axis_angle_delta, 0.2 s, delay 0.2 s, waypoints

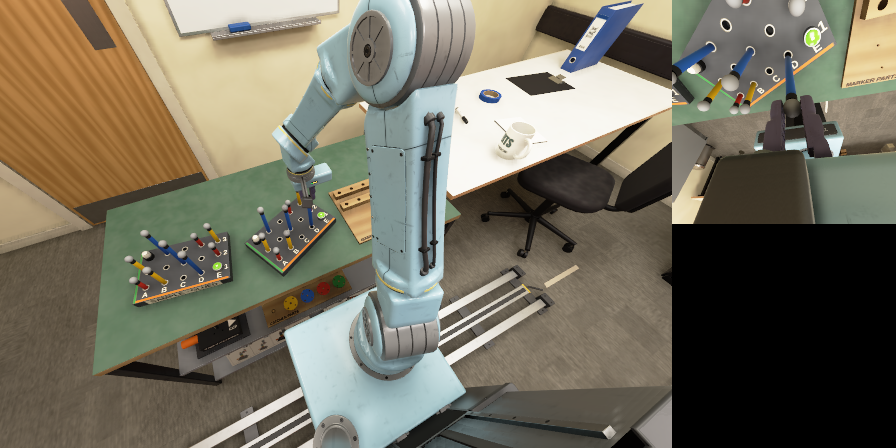R 459 35 180, 1 0 -100, 0 -100 0, 17. Camera 6 153 698, 52 -25 -81, -43 -90 0

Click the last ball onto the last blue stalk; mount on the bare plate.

position: 0.0 0.0 -1.4; rotation: 0.98 0.13 0.12 0.3; gripper: 0.0
